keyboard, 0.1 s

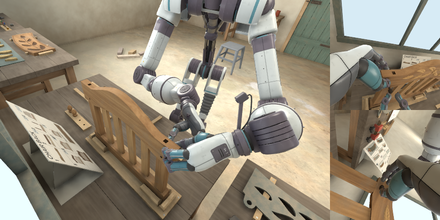R 72 467 380, -67 2 -74, 74 -1 -67, 20, tips 22 38 153, 34 78 155, 9 79 155. L 56 412 312, -57 65 50, 67 1 74, 24, tips 21 -36 153, 34 -80 155, 9 -80 154. Base. Camera 1465, 5 65 76, 100 -7 0

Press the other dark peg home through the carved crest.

R> x1 L> x15
